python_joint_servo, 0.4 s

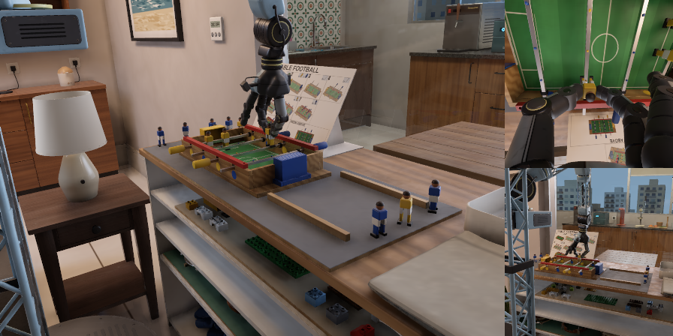R joints 16 54 12 110 -9 17 -94, 675 -40 122, -1 11 -99, -7 99 12, 15, tips 0 -20 175, 30 100 174, 0 18 178, -30 95 176. Torso joints 731. Base. Camera 53 -1098 420, 44 84 -32, 88 -48 -6
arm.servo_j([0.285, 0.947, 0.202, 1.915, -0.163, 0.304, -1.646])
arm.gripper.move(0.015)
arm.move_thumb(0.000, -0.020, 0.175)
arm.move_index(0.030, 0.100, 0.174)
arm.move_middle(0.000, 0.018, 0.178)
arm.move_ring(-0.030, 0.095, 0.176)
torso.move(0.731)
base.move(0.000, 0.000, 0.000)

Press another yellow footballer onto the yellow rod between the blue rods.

arm.servo_j([0.280, 0.988, 0.195, 1.897, -0.170, 0.281, -1.643])
arm.gripper.move(0.000)
arm.move_thumb(0.000, -0.001, 0.167)
arm.move_index(0.030, 0.100, 0.175)
arm.move_middle(0.000, -0.010, 0.164)
